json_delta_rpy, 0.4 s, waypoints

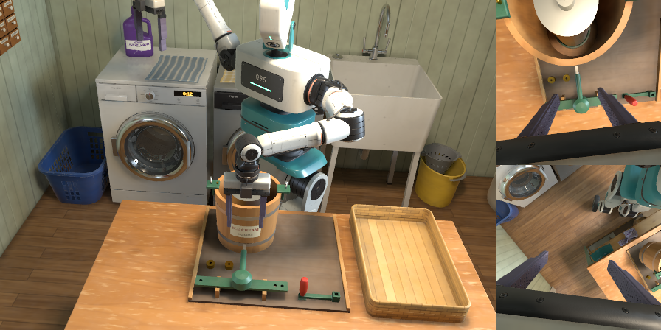R 343 -375 530, 0 0 -100, 0 100 0, 128. L 537 318 209, -1 0 -100, -68 73 0, 82. Base. Camera 1353 1078 1139, -61 -57 -55, -70 71 4

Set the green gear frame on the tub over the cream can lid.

{"right": {"position": {"x": 0.0, "y": 0.1, "z": 0.0}}, "left": {"position": {"x": 67.8, "y": 58.9, "z": -106.8}, "rotation": {"roll": 0.2, "pitch": -0.3, "yaw": -1.5}}, "base": {"forward": 0.0, "left": 0.1, "turn_left": 0.0}}
